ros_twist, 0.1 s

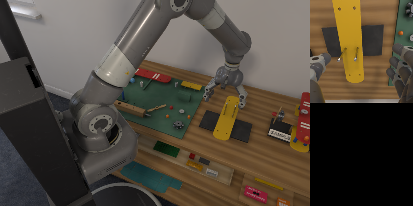R 640 -24 934, 1 -2 -100, -41 91 -2, 125, tips 0 -77 176, 30 71 178, 0 71 178, -30 70 178. Base. Camera -50 -518 1636, 40 63 -67, 84 -55 -2

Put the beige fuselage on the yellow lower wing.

twist: {linear: {x: -0.089, y: 0.088, z: -0.022}, angular: {x: 0.01, y: 0.05, z: -0.34}}
gripper: {position: 0.109}
thumb: {thumb_x: 0.000, thumb_y: 0.030, thumb_z: 0.000}
index: {index_x: 0.000, index_y: -0.032, index_z: -0.001}
middle: {middle_x: 0.000, middle_y: -0.034, middle_z: -0.002}
ring: {ring_x: 0.000, ring_y: -0.048, ring_z: -0.002}
cmd_vel: {linear: {x: 0.000, y: 0.000}, angular: {z: 0.00}}
